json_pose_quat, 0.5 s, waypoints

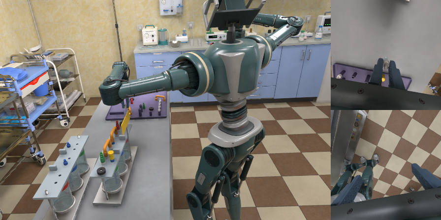R 281 -386 340, 0 0 -100, 0 -100 0, 110. L 434 329 164, 0 0 -100, 63 77 0, 14. Base. Camera -626 875 731, 71 -54 -46, -63 -78 -5
{"right": {"position": [0.281, -0.386, 0.340], "rotation": [0.001, -1.000, 0.000, 0.000], "gripper": 0.110}, "left": {"position": [0.434, 0.329, 0.164], "rotation": [0.000, -0.336, -0.942, 0.000], "gripper": 0.014}, "base": [0.000, 0.000, 0.000]}

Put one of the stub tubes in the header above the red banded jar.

{"left": {"position": [0.349, 0.509, 0.200], "rotation": [0.002, -0.336, -0.942, 0.004], "gripper": 0.010}}
